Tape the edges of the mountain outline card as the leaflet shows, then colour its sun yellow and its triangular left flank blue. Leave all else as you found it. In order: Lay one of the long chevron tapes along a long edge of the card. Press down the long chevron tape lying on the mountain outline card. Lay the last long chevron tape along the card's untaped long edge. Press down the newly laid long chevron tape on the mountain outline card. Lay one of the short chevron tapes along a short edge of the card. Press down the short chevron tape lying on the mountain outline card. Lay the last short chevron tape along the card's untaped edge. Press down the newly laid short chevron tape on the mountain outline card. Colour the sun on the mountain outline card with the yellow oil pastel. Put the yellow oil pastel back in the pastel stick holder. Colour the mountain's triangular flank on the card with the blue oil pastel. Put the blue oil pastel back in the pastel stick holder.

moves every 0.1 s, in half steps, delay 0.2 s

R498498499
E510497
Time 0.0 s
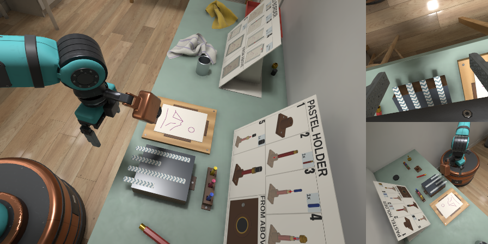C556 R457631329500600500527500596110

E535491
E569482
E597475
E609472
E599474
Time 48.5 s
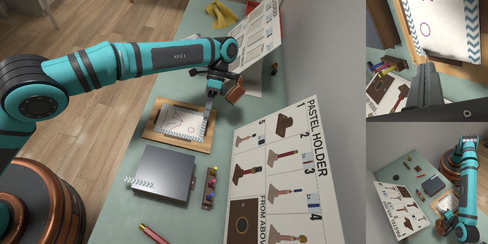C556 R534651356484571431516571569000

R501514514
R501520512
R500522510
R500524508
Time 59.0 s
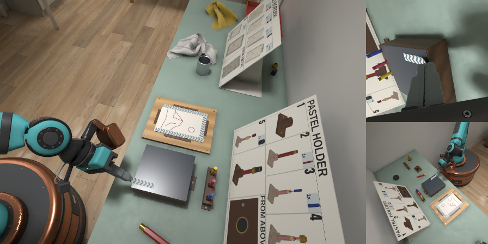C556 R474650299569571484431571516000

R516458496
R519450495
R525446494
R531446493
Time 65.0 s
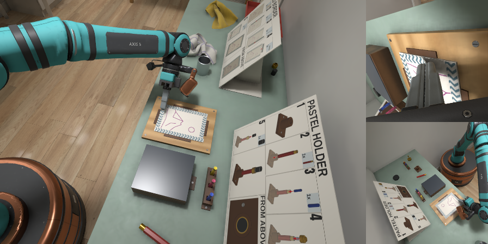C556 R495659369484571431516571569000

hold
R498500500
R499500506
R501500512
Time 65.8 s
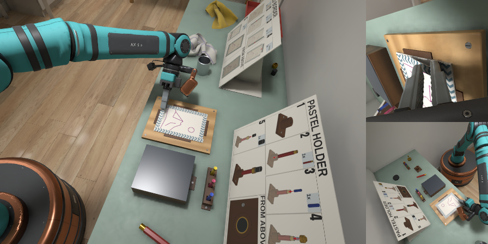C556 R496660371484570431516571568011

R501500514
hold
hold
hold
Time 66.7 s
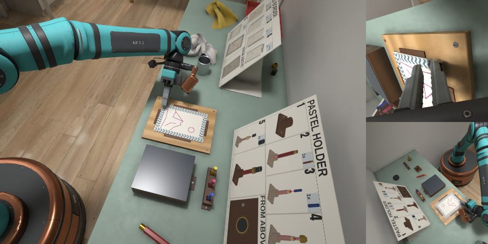C556 R496659374484570431516571568012

R471480384512500497500
R469496378512500497500
R475514399510500498500
R482530432508500498500
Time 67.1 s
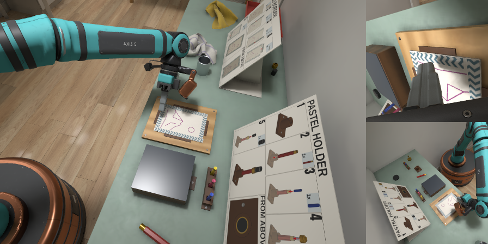C556 R493655362485574434517568572000

R490536465
R494532485
R497520495
hold
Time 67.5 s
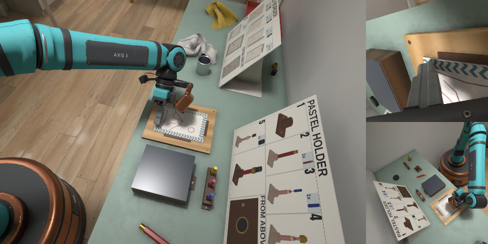C556 R491659351485576437517564575000

R498500502
R500498508
R502498518
R505498530
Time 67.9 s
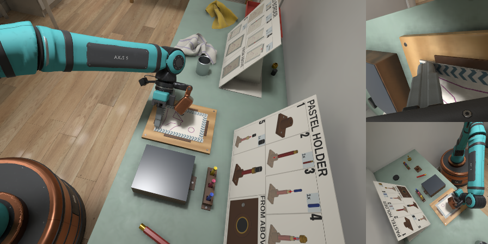C556 R491661351485577437517564575000

R507500539
R509500547
R510500551
R510500553
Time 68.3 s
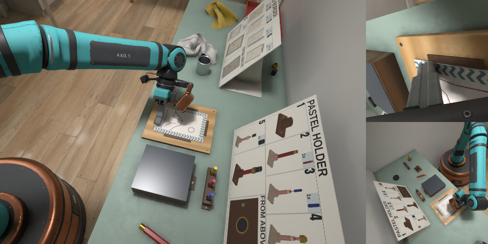C556 R492661354485576437517565574000

R513500555
R513500555
R511500555
R510496551501500498524
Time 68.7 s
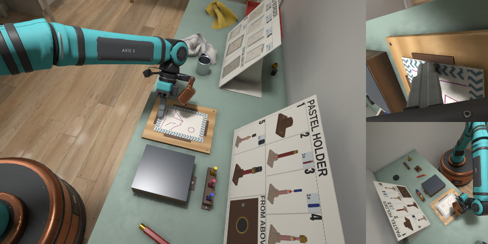C556 R494661363485576437517565574000

R510474541506498492500
R512452526512498483500
R524434496518496473500
R533410451522494464500
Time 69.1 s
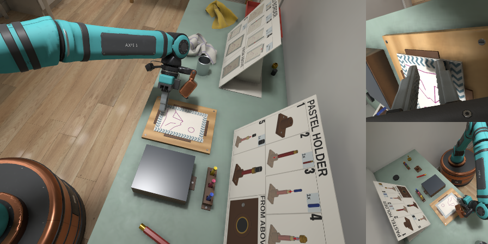C556 R495659369486577437518564574023

R544414408524492458500
R553434382525492455500
R556452370524492455500
R558460363525492454500
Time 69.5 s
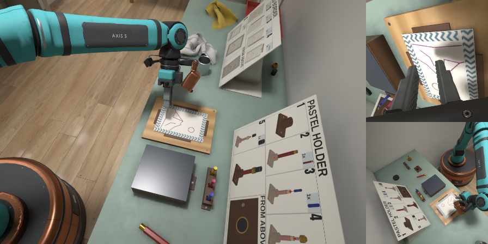C556 R501648363502584446526552581024

R561468360524492454500
R566478359525490453500
R571492363525490452500
R575506365525490454500
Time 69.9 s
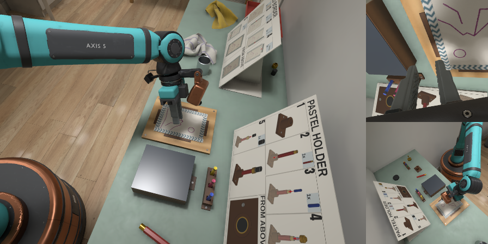C556 R510642343524587457533534588024

R577516370524492455500
R577522377524492455500
R569522393519494461500
R553518414516494468500
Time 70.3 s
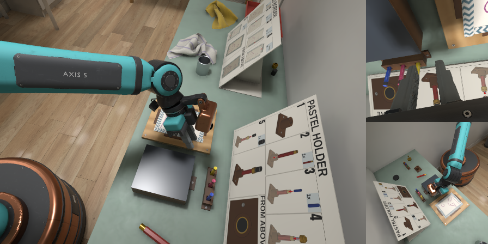C556 R522643323546584470535514593024

R535512445511496479500
hold
R506502487
hold
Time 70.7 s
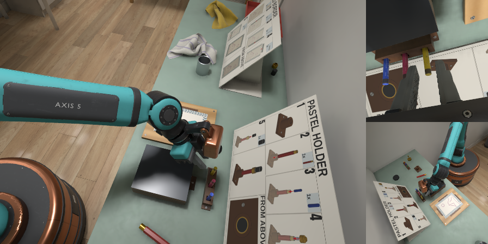C556 R530646310559577478533501594024

hold
hold
R509510495
R520524491
R533538486
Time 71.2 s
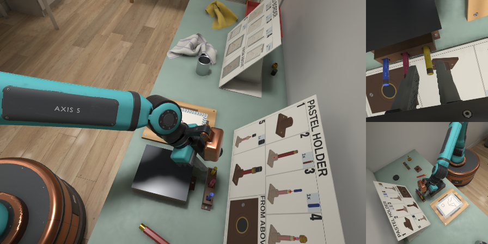C556 R531647309561577479533500594024

R537546485
R533542486
R528534488
R521524493
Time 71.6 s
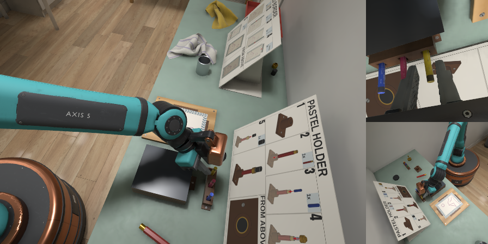C556 R535651308560577479533500594024

R513514493
hold
R501504497
hold
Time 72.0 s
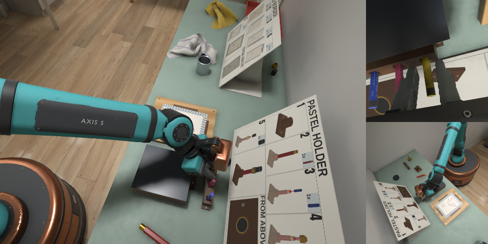C556 R539656307561577479533500594024

R499498498500500500476
hold
hold
R497496499
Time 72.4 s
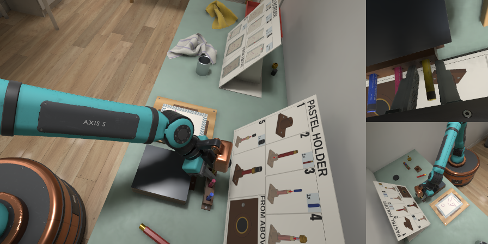C556 R539657306561577479533500594024

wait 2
R497480499
R498460501
R496430506499500498500
R492410520
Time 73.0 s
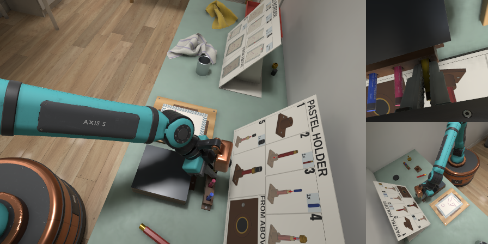C556 R539657306561577479533500594009

R481420553498500494500
R469442587497500492500
R460472616497500491500
R454490629496500489500
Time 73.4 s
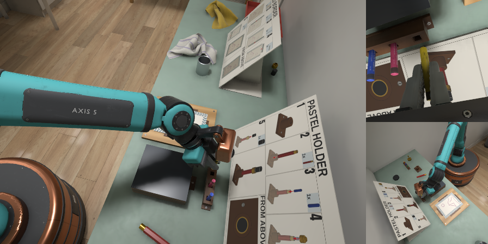C556 R538645310562576479533500594009

R454502633496500489500
R454512633496500489500
R457526625497500491500
R463540611499498490500
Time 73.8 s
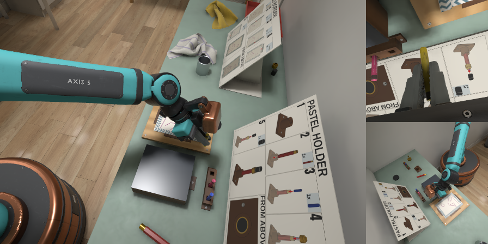C556 R532643330566572476533500594009

R474548581
R484548550
R492540524
R495530510500500500500
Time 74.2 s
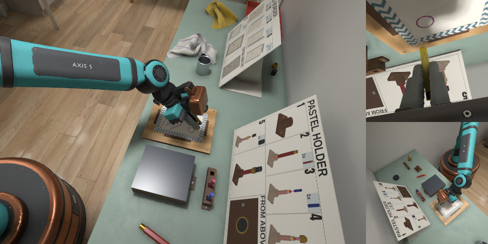C556 R527650346569568476533500594009

R497518503
R498510501
hold
R497500499
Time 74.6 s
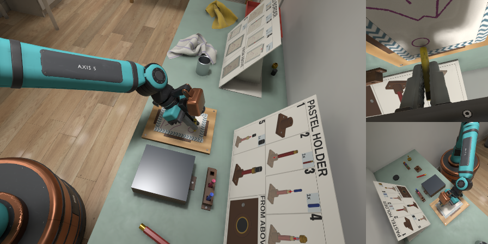C556 R526655348569568476533500594009

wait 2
R499500503
R498500505
R496500508
R495500510
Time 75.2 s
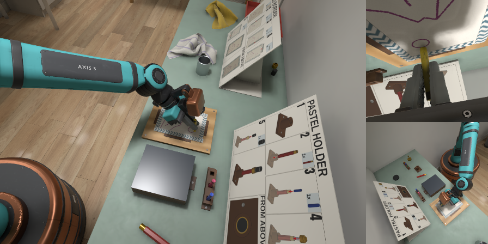C556 R526655348570568476533500594009

R493500511
R493500511
R491500510
R487500507
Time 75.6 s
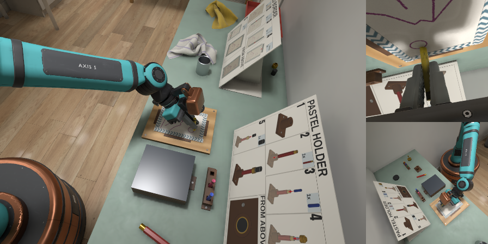C556 R526655349569568475533500594009

R485500505
R484500502
R483500500
R483500495
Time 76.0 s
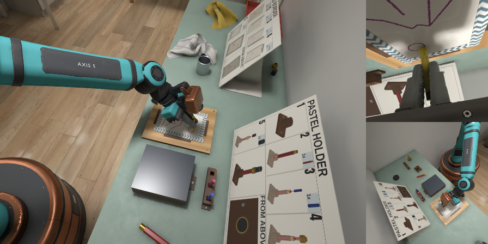C556 R525655351570567476533500594009

R484500491
R485500488
R488500485
R492500482
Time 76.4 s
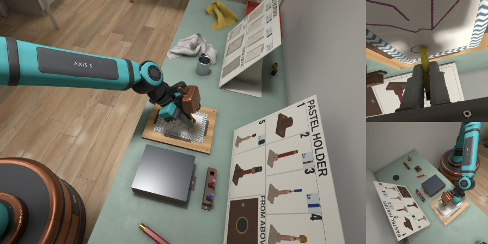C556 R523655351570567476533500595009

R497500480
R502500480
R508500480
R514500485
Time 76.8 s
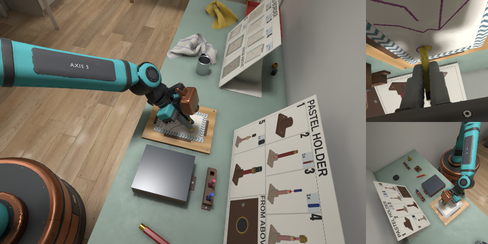C556 R521655349570568476533499595009

R517500488
R519500493
R520500502
R518500509
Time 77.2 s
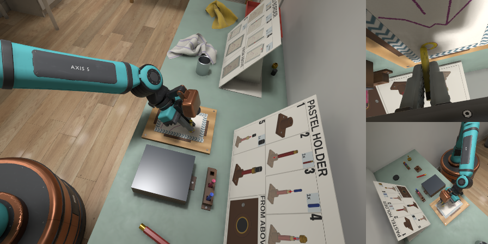C556 R523655347569568476533500594009

R515500514
R508500516
R500500519
R493500517
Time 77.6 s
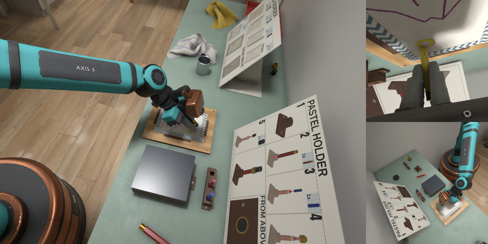C556 R526655347569568475533501594009

R488500515
R484500508
R480500503
R480500497
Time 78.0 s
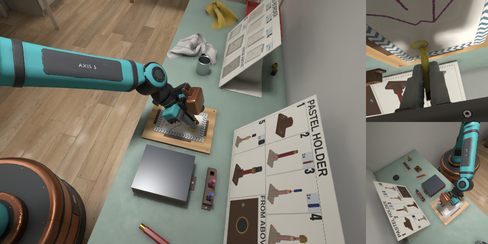C556 R526655349570567475533501594009

R482500491
R487500488
R492500484
R498500482
